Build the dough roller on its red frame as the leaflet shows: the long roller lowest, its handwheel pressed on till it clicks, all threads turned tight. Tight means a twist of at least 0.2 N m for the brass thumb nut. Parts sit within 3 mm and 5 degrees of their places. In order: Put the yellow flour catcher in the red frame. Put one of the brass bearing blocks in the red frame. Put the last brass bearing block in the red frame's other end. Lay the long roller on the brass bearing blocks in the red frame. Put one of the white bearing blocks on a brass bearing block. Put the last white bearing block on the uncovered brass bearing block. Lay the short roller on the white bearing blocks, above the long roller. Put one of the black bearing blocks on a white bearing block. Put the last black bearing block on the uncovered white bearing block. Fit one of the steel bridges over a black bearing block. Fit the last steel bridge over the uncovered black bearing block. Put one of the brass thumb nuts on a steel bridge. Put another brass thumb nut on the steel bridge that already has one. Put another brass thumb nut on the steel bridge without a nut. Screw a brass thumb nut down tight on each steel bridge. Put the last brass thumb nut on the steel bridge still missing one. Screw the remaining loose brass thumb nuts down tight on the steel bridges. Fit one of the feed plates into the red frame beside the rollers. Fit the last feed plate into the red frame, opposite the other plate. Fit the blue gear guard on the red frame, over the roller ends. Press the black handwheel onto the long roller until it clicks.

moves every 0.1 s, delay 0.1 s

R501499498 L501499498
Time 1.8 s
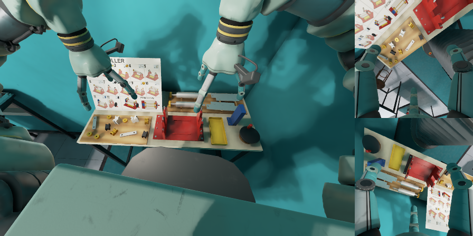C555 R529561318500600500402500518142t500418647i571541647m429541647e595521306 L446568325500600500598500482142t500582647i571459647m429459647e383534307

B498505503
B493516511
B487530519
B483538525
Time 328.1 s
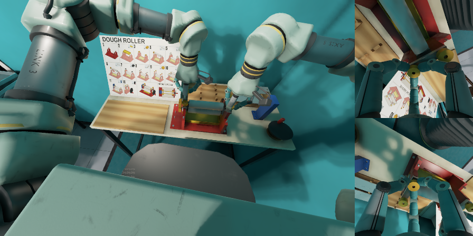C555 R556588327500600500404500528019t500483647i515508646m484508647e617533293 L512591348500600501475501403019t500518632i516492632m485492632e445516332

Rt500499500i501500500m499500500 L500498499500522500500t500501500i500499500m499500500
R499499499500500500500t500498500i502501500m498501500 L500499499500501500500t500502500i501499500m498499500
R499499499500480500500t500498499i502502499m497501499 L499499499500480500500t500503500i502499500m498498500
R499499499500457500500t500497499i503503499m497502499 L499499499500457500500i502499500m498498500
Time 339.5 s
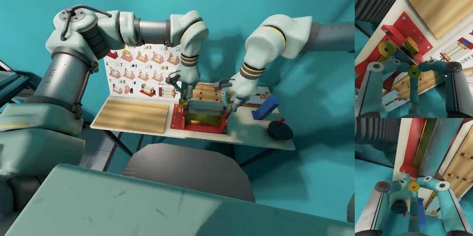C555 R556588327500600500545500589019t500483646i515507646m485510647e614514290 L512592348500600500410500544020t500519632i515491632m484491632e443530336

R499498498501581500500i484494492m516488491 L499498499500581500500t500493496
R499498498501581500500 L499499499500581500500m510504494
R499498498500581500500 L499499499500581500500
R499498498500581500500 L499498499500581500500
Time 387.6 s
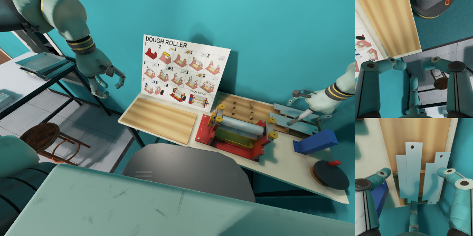C555 R638606329506599511584489552108t500438647i554531646m446531646e643537253 L438576337501600500487500401036t500526633i522487632m478487633e380516297

R486493511500555506500
R486493510500555506500
R488494508501555507500
R490495505501555506500
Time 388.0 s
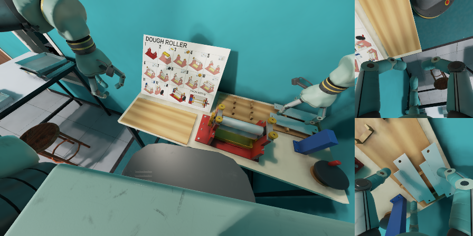C555 R634604333505600507600495496108t500438647i554531646m446531646e642537258 L438576337501600500487500401036t500526633i522487632m478487633e380516297

R494495500501555505500
R497495496500555504500
R501496491499555503500
R505497487499555503500
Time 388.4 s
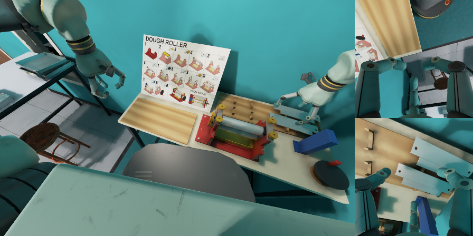C555 R632603333503600506581501441108t500438647i554531646m446531646e641538260 L438576337501600500487500401036t500526633i522487632m478487633e380516297

R506497484499555503500
R508497482499555503500e504501489
R508497482499555503500
R508497482499554502500
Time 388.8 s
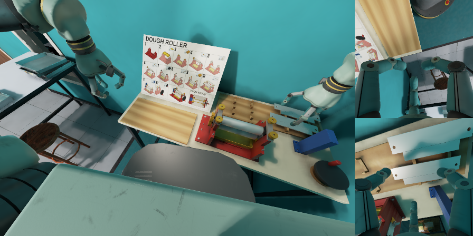C555 R634603328503600503534502406108t500438647i554531646m446531646e642539257 L438576337501600500487500401036t500526633i522487632m478487633e380516297

R507498483499553502500
R507499484499549502500
R505501487499541502500
R504505489499531502500
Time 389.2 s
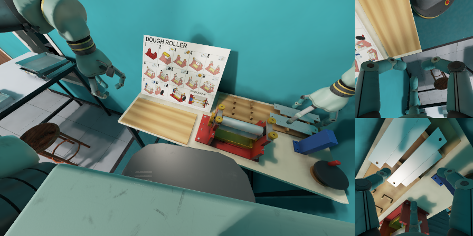C555 R636603323501600501479501402108t500438647i554531646m446531646e644540253 L438576337501600500487500401036t500526633i522487632m478487633e380516297

R502508493499519501500
R501510496
hold
hold
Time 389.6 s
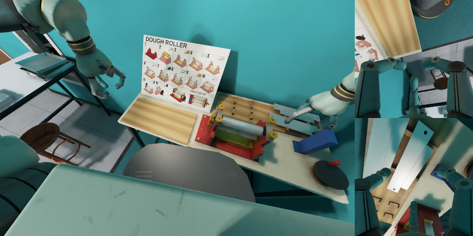C555 R637605321500600499458499409108t500438647i554531646m446531646e644542251 L438576337501600500487500401036t500526633i522487632m478487633e380516297

R499500499
hold
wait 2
R499509498
R499519498501500500500
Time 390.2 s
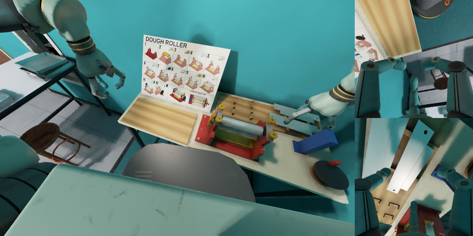C555 R637606321500600499458499409108t500438647i554531646m446531646e644542251 L438576337501600500487500401036t500526633i522487632m478487633e380516297

R499528498
R499530499
R499526499
R499519499
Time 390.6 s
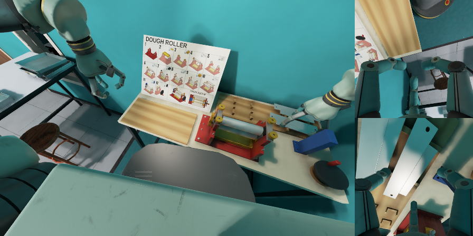C555 R637613321500600500458500409108t500438647i554531646m446531646e644545251 L438576337501600500487500401036t500526633i522487632m478487633e380516297

R499510499
hold
hold
Rt500503500i495497500m504498500
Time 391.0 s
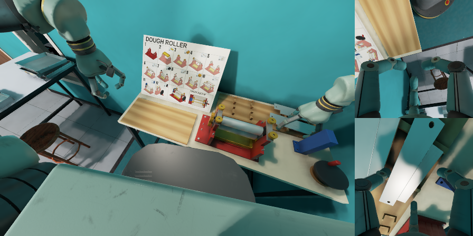C555 R637618321500600500458500409108t500438647i554531646m446531646e644547251 L438576337501600500487500401036t500526633i522487632m478487633e380516297

Rm505497500
Ri495497500
Rt500502500
Rt500506500i493496500m506496500
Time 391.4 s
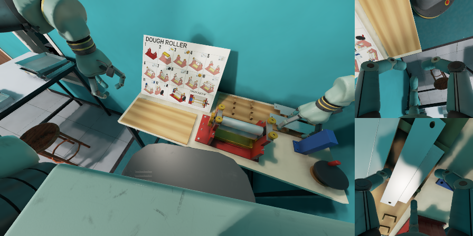C555 R637618321500600500458500409100t500440647i549528646m451529646e644547251 L438576337501600500487500401036t500526633i522487632m478487633e380516297

Rt500511500i487493500m512493500
Rt500513500i485492500m514492500
Rt500499500i505503500m496502500
Ri510505500m491504500
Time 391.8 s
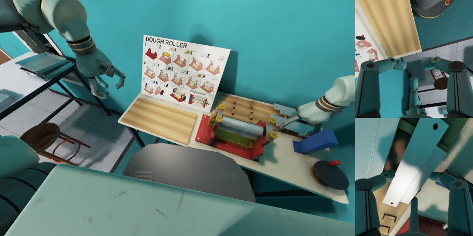C555 R637618321500600500458500409080t500447647i537523646m461524647e644547251 L438576337501600500487500401036t500526633i522487632m478487633e380516297

Ri513505500m489504500
Ri505502500m496502500
Ri501500500
Ri499500500m501499500
hold
Rt500504500i496498500m503498500
Rm504498500
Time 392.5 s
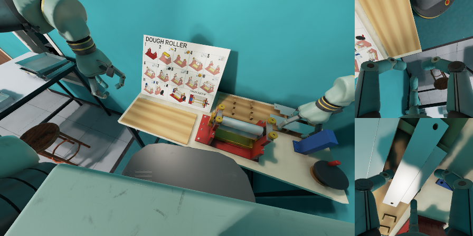C555 R637618321500600500458500409096t500445647i548528647m452528647e644547251 L438576337501600500487500401036t500526633i522487632m478487633e380516297

Ri496497500m504498500
Rt500498500i496497500m504498500
Ri496498500m504498500
Ri495498500m504497500
R500499499i496498500m504497500
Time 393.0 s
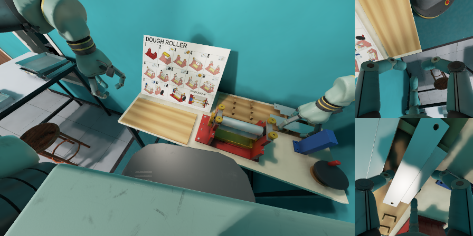C555 R637618321500600500458500409087t500446647i543525647m456526647e644547252 L438576337501600500487500401036t500526633i522487632m478487633e380516297

Ri496497500m504497500
Ri496497500m504497500
Ri501500500m504497500
Rt500501500i500499500m500499500
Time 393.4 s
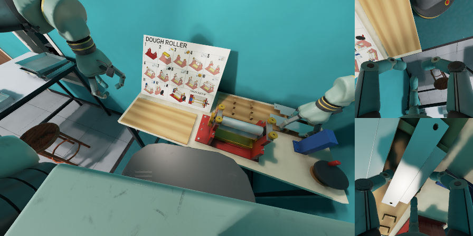C555 R637618321500600500458500409082t500445647i539523647m460523647e644547251 L438576337501600500487500401036t500526633i522487632m478487633e380516297

Rt500507500i494496499m505497499
Rt500512499i487492497m511493497
Rt500515499i484490496m515491496
Ri488490497
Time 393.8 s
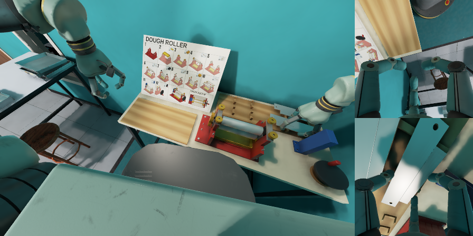C555 R637619321500600500458500409073t500446646i533522646m467522646e644547251 L438576337501600500487500401036t500526633i522487632m478487633e380516297

Rt500518498i492489498m509490498
Rt500516499i496489499m504489499
Ri497488499m503489499
Ri497487498m502488498
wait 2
R498488500t500517498i498488497m501488498
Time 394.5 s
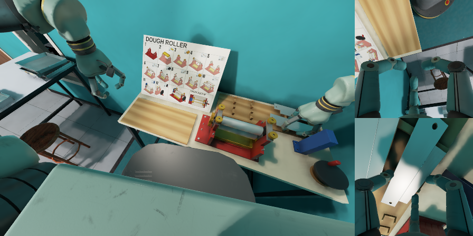C555 R637618321500600500458500409067t500445647i529520646m471520645e644547251 L438576337501600500487500401036t500526633i522487632m478487633e380516297

R494478501499500500500
R479469506497499501500i499487498m500488498
R463466511493499503500
R444467517490498504500i500488499m500489499
